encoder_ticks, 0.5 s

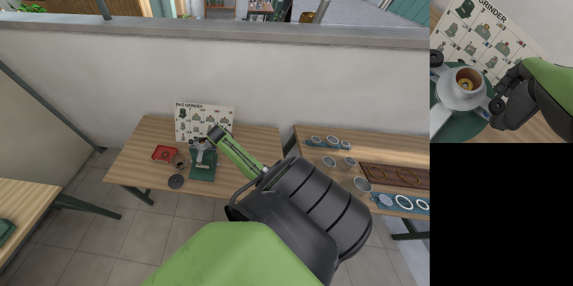R joints 3 26 105 -81 47, 482 -357 246, 0 0 -100, 75 -66 0, 43, tips 14 17 124, 24 75 125, 6 75 125, -10 40 66. Torso joints 887. Base. Head -40 53. Camera 107 -49 893, 46 -38 -80, -64 -77 0
2078,2344,3247,1130,2579,43,14,17,124,24,75,125,6,75,125,-10,40,66,887,0,0,2048,1592,2654

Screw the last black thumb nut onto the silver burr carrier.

2072,2340,3259,1125,2570,42,16,18,124,24,74,125,6,76,125,-10,40,66,887,0,0,2048,1594,2654
